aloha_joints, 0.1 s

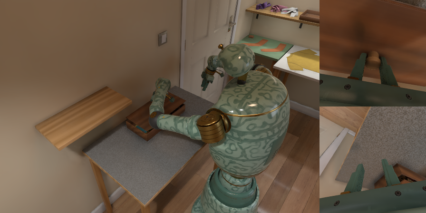R joints 44 63 -34 113 105 -103 23, 476 -330 135, 19 19 -96, -71 70 0, 39. L joints 76 7 -70 72 81 -107 92, 604 20 111, 30 0 -95, 1 100 0, 29. Torso joints 278. Base. Camera -253 897 1106, 53 -56 -63, -74 -67 -3
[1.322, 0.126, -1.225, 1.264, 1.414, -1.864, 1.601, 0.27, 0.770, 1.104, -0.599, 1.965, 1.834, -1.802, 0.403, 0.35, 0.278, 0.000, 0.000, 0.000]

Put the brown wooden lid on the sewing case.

[1.316, 0.127, -1.227, 1.261, 1.405, -1.856, 1.596, 0.18, 0.769, 1.105, -0.598, 1.966, 1.833, -1.801, 0.403, 0.35, 0.278, 0.000, 0.000, 0.000]
